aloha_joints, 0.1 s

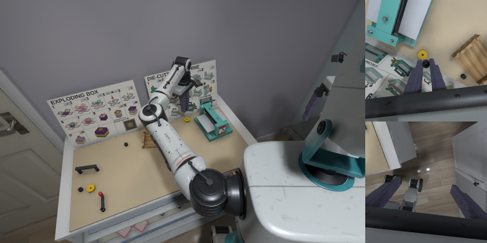R joints 123 51 -95 111 -63 102 -119, 380 -221 256, 0 0 -100, 2 -100 0, 128. L joints 89 37 -80 60 85 -98 81, 592 322 113, 0 0 -100, -86 52 0, 17. Torso joints 347. Base. Camera -136 272 784, 68 6 -73, 3 -100 -6
[1.560, 0.652, -1.398, 1.039, 1.475, -1.709, 1.406, 0.14, 2.143, 0.893, -1.653, 1.938, -1.096, 1.778, -2.081, 1.00, 0.347, 0.000, 0.000, 0.000]

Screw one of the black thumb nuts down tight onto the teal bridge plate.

[1.581, 0.561, -1.381, 0.967, 1.472, -1.736, 1.574, 0.00, 2.143, 0.894, -1.653, 1.938, -1.097, 1.777, -2.082, 1.00, 0.348, 0.000, 0.000, 0.000]
